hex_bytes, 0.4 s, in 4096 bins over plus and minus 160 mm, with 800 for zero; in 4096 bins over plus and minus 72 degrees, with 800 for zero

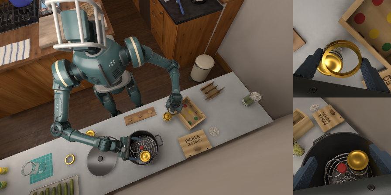R -112 888 71, 78 62 -6, -7 0 -100, 100. L 127 985 349, 0 100 -1, 89 0 -45, 72. Base. Camera 1130, -6 90 42, 100 7 0

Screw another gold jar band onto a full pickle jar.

80080080080080080016F80080080080080080074B800770800
